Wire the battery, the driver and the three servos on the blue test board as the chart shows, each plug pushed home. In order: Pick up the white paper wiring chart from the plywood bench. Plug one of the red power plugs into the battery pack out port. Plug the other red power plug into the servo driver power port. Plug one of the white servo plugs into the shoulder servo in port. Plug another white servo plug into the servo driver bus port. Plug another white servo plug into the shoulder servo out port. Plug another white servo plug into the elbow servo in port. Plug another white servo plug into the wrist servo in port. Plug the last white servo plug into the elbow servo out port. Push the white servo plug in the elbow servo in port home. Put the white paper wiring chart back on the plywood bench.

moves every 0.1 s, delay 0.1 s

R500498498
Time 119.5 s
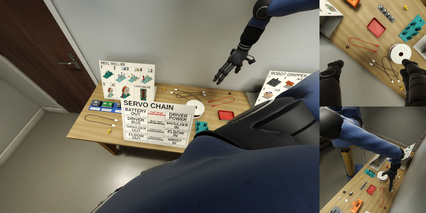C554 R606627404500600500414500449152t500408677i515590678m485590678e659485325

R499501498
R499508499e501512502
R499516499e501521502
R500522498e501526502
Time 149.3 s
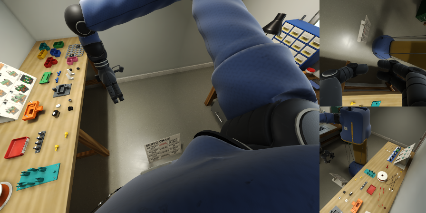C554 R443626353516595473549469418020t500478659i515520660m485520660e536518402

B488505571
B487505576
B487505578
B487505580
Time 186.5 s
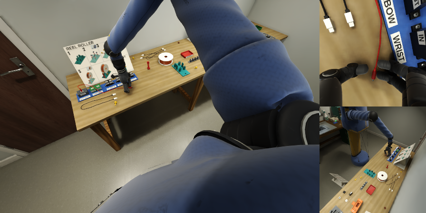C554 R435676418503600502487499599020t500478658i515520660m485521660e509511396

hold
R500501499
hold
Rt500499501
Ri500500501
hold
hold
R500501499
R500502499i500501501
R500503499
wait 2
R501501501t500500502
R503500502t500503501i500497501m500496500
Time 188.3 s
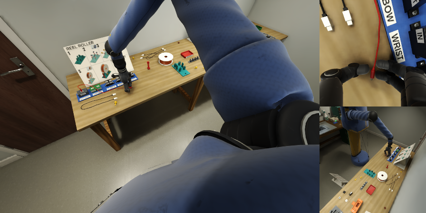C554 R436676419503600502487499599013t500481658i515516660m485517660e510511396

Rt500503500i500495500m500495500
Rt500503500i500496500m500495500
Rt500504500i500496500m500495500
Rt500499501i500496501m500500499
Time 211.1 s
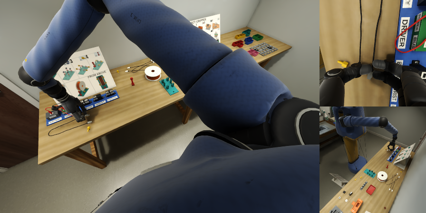C554 R376668349507600497456506589001t500487659i515509659m485510661e459519371

R501489498506500503500
R502477497513500508500
R504465499519501514500t500504498i500499500m500496498
R508458504523503520500
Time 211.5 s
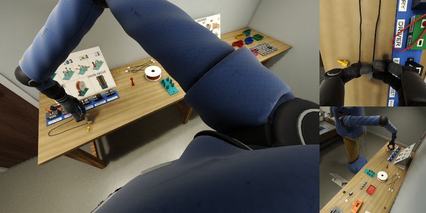C554 R376664348502600505456496590001t500487659i515509659m485510661e461514370

R515460513521506525500e528462506
R521468521516510527500
R525480529511513529500
R527490532507516529500
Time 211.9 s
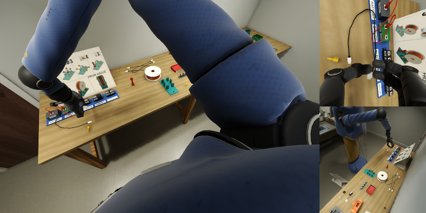C554 R381647356470589535473457586000t500487659i515508659m485510661e472497373

R528496532505517529500
R527499531504517529500
R525501531504518530500
R522504529503518528500
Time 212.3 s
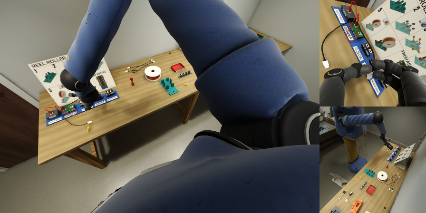C554 R391644370447567551516448584000t500487659i515508659m485510661e487503384

R516505524503514522500
R510506518504511516500e503539511
R507506514504509513500e498539508
R506506511504508512500e504547510
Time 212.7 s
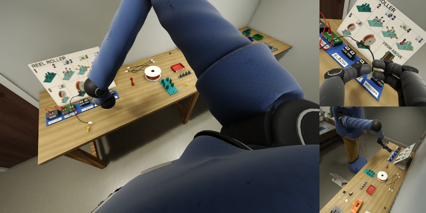C554 R398645381440547565549457576000t500487659i515508659m485510661e492519392

R505506512504508512500e519565516
R504507512504508511500e531577519
R504509512504507510500e532571513
R504509512504507510500e525552507
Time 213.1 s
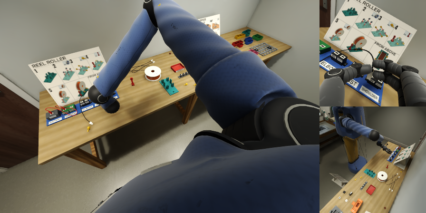C554 R400647387441534573564464568000t500487659i515508659m485510661e501545399

R503509510505506510500e512535501
R503507509505506510500e501520498
R500509508506506511500e493519495
R500510513507508513500e490520495
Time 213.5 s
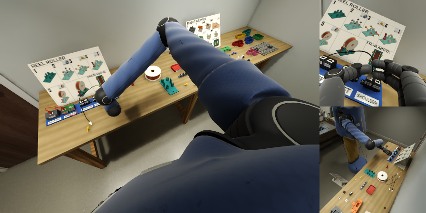C554 R401649393444522580575471560000t500487659i515508659m485510661e510564401

R500510511507506511500e489518493
R501507507505504507500e491511495
R500503503e494504497
R500500500501501501500e496500499
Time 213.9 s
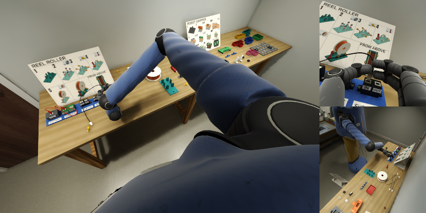C554 R401653398450507586584478550000t500487659i515508659m485510661e508573399

hold
hold
hold
hold
hold
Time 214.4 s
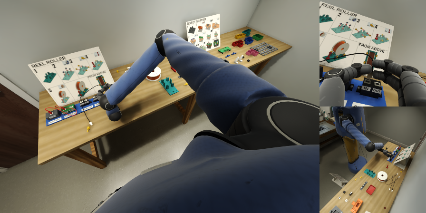C554 R401653398450506587584479550000t500487659i515508659m485510661e508574399

hold
R499498498
hold
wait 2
R500501499498498499500
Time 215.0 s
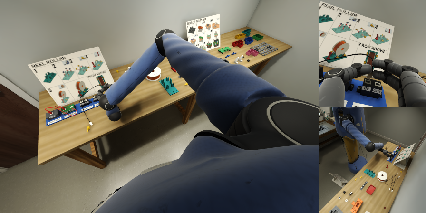C554 R401653398450506587584479550000t500487659i515508659m485510661e508574399

R500503499497496499500
R500502499498497499500
hold
R500499499
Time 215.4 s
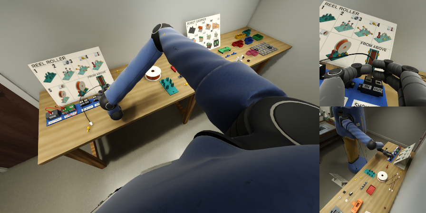C554 R401654398447509584582479554000t500487659i515508659m485510661e504567399

hold
hold
hold
hold
R500500499
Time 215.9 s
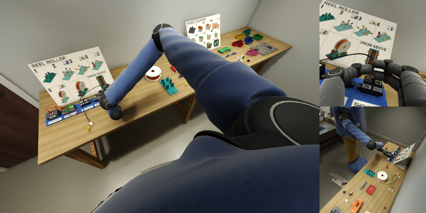C554 R401654398447509584582479553000t500487659i515508659m485510661e505568399

R500502501
R499502501
R499501500
R499501499
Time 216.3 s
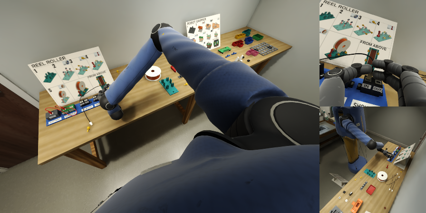C554 R401656399447509584582479553000t500487659i515508659m485510661e503567398

R499501499
hold
R499500499
R500501498
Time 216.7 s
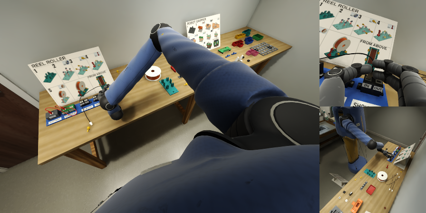C554 R401656400447509584582479553000t500487659i515508659m485510661e503567398

R500502498
R500501498i500499500
hold
hold
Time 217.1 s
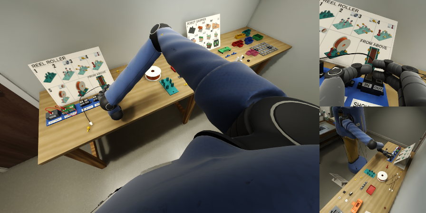C554 R401657400447509585582479553000t500487659i515508659m485511661e502567398

R500502497500502500500
R500504497500504500500
R500506497m500495498
R500507498
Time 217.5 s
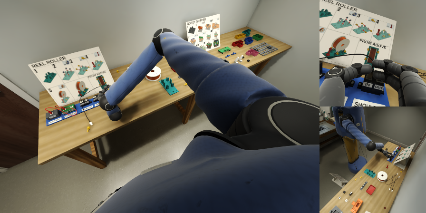C554 R401657400451509586584479550000t500488659i515507659m485511661e505572399

R499506497500496500500
R500504499500494500500
R501501500500495499500
R501501499500498499500
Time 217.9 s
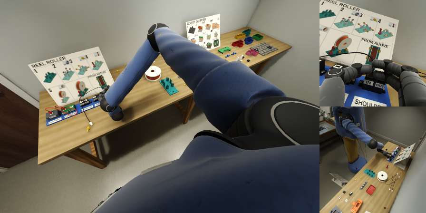C554 R401659399446509583581480555000t500488659i515507659m485511661e500567397

R501501499500499500500
hold
hold
R501503499
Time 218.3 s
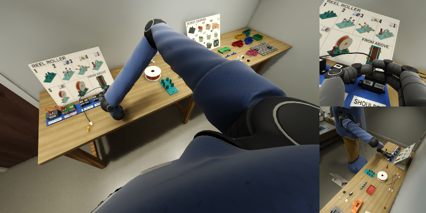C554 R401659399444509583580480556000t500487659i515507659m485511661e497563397

R502504499
hold
R502505499
hold
hold
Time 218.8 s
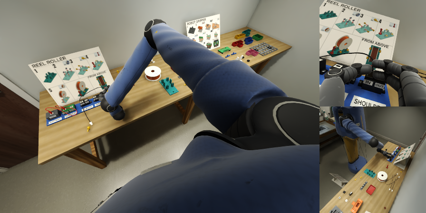C554 R401659400444509583580480556000t500487659i515507659m485511661e497563397

R501502499
R500500499
Rt500501498i500503500m500498498
Rt500496499i500508501m500503499
Rt500493500i500511501m500507499
